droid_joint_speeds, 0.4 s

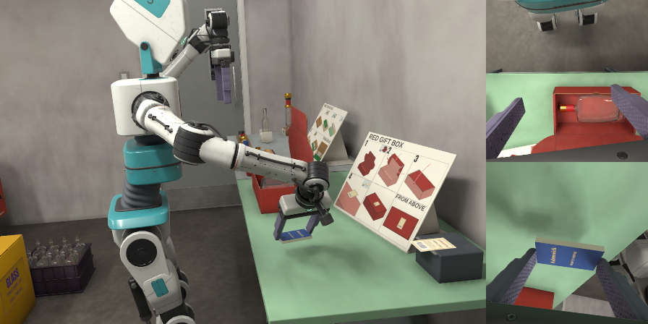R joints 60 75 -78 67 127 -82 -111, 407 -438 68, -4 61 -79, -100 -7 0, 89. L joints 133 8 -86 91 -47 97 -92, 303 -33 421, 0 0 -100, 0 100 0, 128. Torso joints 393. Base. Camera 54 -1516 565, 19 95 -24, 97 -21 -6

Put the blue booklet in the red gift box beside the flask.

[0.01, 0.04, 0.02, 0.17, -0.02, 0.08, 0.16, 0.37, -0.01, 0.08, -0.03, 0.01, -0.01, 0.03, 0.02, 0.00, 0.000, 0.000, 0.000, 0.000]
